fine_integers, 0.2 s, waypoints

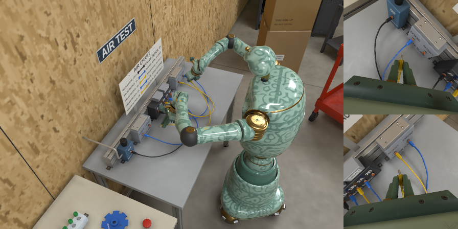R 545 -217 155, 41 -30 -86, -58 -81 1, 13. L 563 210 154, 43 28 -86, 53 -85 -1, 13. Base. Camera 75 1181 1358, 28 -63 -72, -93 -35 -6
54488,-21737,15534,27393,-8792,7403,1341,56324,21037,15361,-27780,-7955,-7602,1344,0,0,0

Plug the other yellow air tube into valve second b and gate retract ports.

56904,-18389,12905,28335,-6887,7705,0,59120,19372,12767,-28783,-5642,-8062,0,-9,1,1
